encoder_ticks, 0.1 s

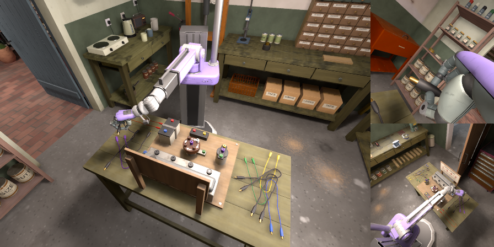R joints 16 89 140 -64 -56 76, 733 -347 1083, 19 -48 -86, 30 -80 52, 0, tips 19 33 106, 20 57 104, 7 32 71, -8 28 65, -17 31 56. Torso joints 706. Base. Camera 1309 93 1762, -69 -9 -72, -10 99 -2
2226,3063,140,1320,1409,2915,0,19,33,106,20,57,104,7,32,71,-8,28,65,-17,31,56,706,0,0,2048

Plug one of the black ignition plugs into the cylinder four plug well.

2219,3095,126,1283,1371,2817,0,19,45,97,22,42,94,7,33,71,-8,28,64,-16,31,57,706,0,0,2048
